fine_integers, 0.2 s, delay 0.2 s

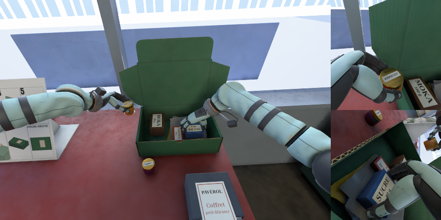R 643 -27 845, 20 4 -98, -16 99 0, 66, tips 13 -1 105, 18 77 106, 4 78 106. L 648 231 940, 22 -69 -69, -95 -30 0, 34, tips 13 -12 104, 18 -58 105, 3 -59 105. Base. Head 8 24. Camera 218 14 1277, 77 13 -62, 13 -99 -3
64287,-2750,84486,-2384,29296,302,6552,1258,-87,10473,1775,7699,10573,402,7752,10565,64765,23052,94031,20333,-14944,8732,3392,1295,-1231,10445,1817,-5843,10486,322,-5923,10514,0,0,0,1390,4195

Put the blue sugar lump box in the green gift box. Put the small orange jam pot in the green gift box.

64268,-2796,84205,-2386,29296,303,5102,1265,869,10549,1714,7028,10625,439,7367,10559,64756,23052,94030,20331,-14942,8731,1932,1374,-2430,10270,1770,-5264,10353,342,-5387,10354,4,-19,-2,1387,4201
